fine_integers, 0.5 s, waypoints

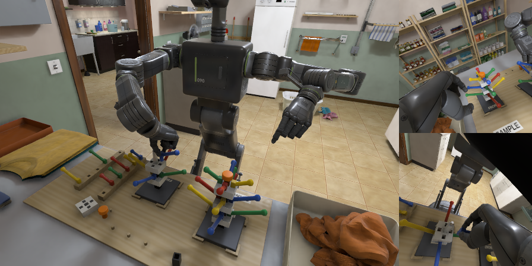R 453 -15 215, -4 -13 -99, -96 28 1, 0, tips 15 35 124, 16 57 125, 6 44 67, -10 40 59, -20 38 54. L 356 333 312, 24 -34 -91, -97 0 -26, 18, tips 15 -24 124, 16 -70 125, 6 -44 74, -10 -40 66, -22 -39 60. Base. Camera 957 341 644, -79 -34 -50, -41 91 2
45294,-1464,21499,18212,-24180,1157,8,1492,3547,12374,1592,5740,12540,623,4369,6698,-953,4019,5900,-2044,3799,5409,35607,33304,31184,20725,-21817,6539,1808,1512,-2378,12395,1559,-6995,12527,602,-4376,7405,-970,-4039,6591,-2164,-3908,5985,0,0,0

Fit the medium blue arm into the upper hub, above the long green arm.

44363,-2794,19307,20818,-22118,1373,0,2037,7283,10388,2397,2048,10250,616,4359,6674,-970,4044,5862,-1987,3787,5418,35589,33270,31156,20725,-21817,6536,1760,1513,-2387,12396,1550,-6954,12521,593,-4391,7431,-973,-4053,6593,-2114,-3907,5925,-7,-1,0
